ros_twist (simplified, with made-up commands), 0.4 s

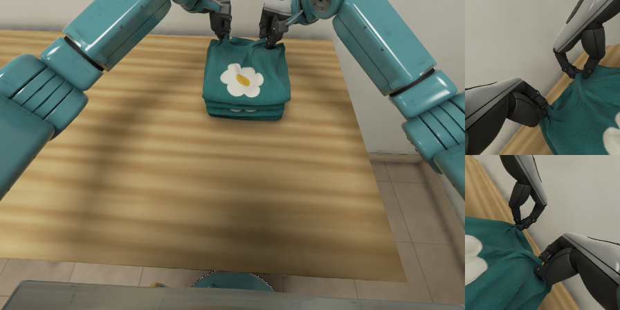R 719 -62 896, 18 12 -98, 88 43 22, 0, tips 17 42 123, 21 58 126, 2 55 125. L 728 56 905, 15 -9 -99, -94 29 -17, 0, tips 13 -49 120, 23 -54 125, 5 -53 124. Base. Camera 190 3 1221, 51 2 -86, 5 -100 0

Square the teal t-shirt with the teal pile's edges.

right_twist: {linear: {x: 0.004, y: -0.007, z: 0.028}, angular: {x: -0.01, y: 0.08, z: -0.15}}
right_gripper: {position: 0.000}
right_thumb: {thumb_x: 0.000, thumb_y: 0.000, thumb_z: 0.000}
right_index: {index_x: 0.000, index_y: 0.000, index_z: 0.000}
right_middle: {middle_x: 0.000, middle_y: 0.000, middle_z: 0.000}
left_twist: {linear: {x: 0.000, y: 0.003, z: 0.014}, angular: {x: 0.00, y: 0.00, z: 0.00}}
left_gripper: {position: 0.000}
left_thumb: {thumb_x: 0.000, thumb_y: 0.000, thumb_z: 0.000}
left_index: {index_x: 0.000, index_y: 0.000, index_z: 0.000}
left_middle: {middle_x: 0.000, middle_y: 0.000, middle_z: 0.000}
cmd_vel: {linear: {x: 0.000, y: 0.000}, angular: {z: 0.000}}
